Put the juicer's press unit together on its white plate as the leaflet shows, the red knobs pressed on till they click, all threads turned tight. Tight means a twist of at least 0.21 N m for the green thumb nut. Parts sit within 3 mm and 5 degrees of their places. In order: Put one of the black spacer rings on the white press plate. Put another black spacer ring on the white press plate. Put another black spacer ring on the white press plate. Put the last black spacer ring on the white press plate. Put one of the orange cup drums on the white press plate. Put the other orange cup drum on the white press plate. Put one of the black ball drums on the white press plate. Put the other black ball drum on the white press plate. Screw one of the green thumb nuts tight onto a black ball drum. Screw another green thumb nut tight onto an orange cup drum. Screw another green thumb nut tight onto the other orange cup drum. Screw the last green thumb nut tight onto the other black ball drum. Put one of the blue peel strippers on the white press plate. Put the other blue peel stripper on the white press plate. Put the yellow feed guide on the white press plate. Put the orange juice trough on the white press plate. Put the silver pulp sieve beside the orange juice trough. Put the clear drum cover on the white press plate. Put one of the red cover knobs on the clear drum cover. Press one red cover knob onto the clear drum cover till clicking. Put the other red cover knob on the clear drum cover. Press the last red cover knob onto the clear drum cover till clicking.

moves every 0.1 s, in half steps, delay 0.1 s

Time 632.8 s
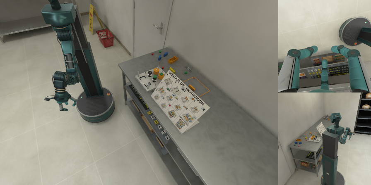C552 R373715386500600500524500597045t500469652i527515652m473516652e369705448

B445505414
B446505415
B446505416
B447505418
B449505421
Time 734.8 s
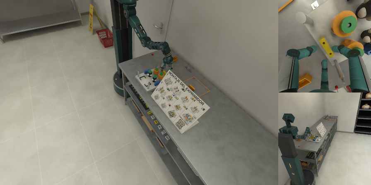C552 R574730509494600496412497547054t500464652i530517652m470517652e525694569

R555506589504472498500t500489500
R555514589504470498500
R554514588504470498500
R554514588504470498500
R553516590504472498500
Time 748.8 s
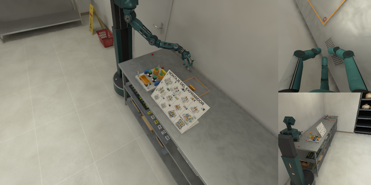C552 R644738533551573454445568549023t500480652i517510653m482510652e546705596

R499522502t500502500i497499500m502499500
R497526501i497498499m503498499
R500524500t500505498i493496497m507496497
R500520500t500501500i499500500m501500500
R500510500t500503499i496498499m504498499
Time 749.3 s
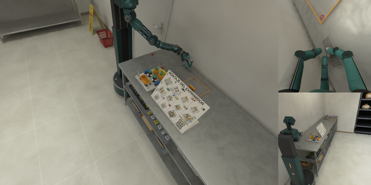C552 R644743533550573454445568549017t500482652i514508652m485508652e546705596

Rt500505498i494496497m506496497
hold
R500500500t500506497i491495495m508495495
Rt500501500i496497498m504498498
Rt500502499i493496496m507496496
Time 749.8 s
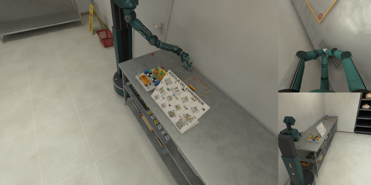C552 R644744533550573455445568549007t500489649i510506650m489506650e546705596

Rt500502499i493496496
Ri492496496
hold
hold
Rm507496496
hold
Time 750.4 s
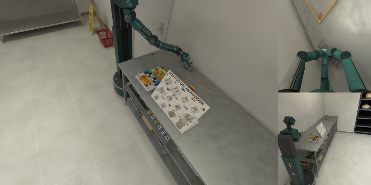C552 R644744533551573455445568549004t500491648i510506650m489506650e546705596

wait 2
R500490500e497492501
R500474500e497478501
R500458500e497468501
R497454501e497466501
R497462501e497464501
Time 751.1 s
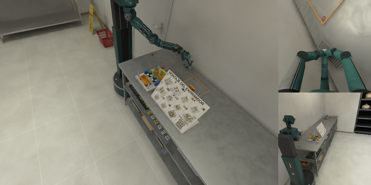C552 R644738533551573454445568549004t500491648i510506650m489506650e546701596

R498478499e498466499
R500494500e500482500
Re500496500
hold
hold
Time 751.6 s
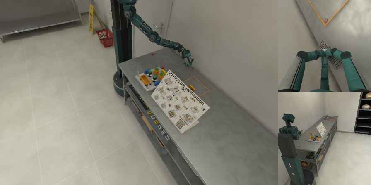C552 R644735533550573455445568549004t500491648i510506650m489506650e546695596

hold
R475502497
R445506496
R414512494500502500500
R398510493
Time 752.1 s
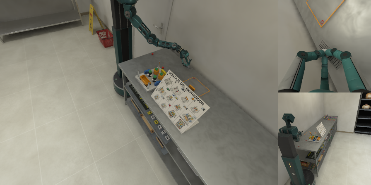C552 R636735532550573455445568549004t500491648i510506650m489506650e540702597

R391514493498504499500
R391514493498504499500
R395516494500504500500
R405518493500504500500
R434524494500504500500
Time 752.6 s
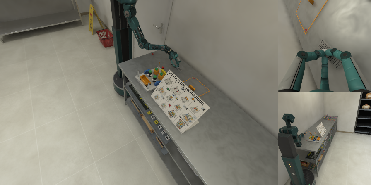C552 R608739531550573453447568550004t500491648i510505650m489506650e518721602

R463530497
R487520498
R496510499
hold
hold
